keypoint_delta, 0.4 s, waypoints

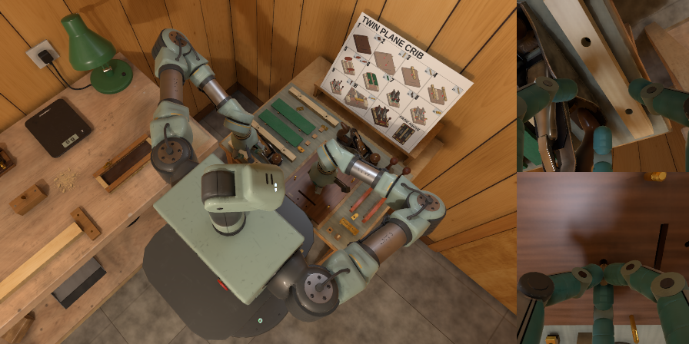R 215 1100 414, 1 100 0, -96 0 -26, 3, tips 0 -9 145, 9 5 145, -8 5 145. L -40 1090 549, 9 99 9, -69 12 -71, 50, tips 0 33 147, 28 -17 147, -28 -17 147. Base. Camera 1153, 0 92 39, 100 0 0

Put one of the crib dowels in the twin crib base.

R501506500494501498503501500t500509494i488493492m512492492 L501500500496500496503499502t500500499i500500499m500500499 B500500500
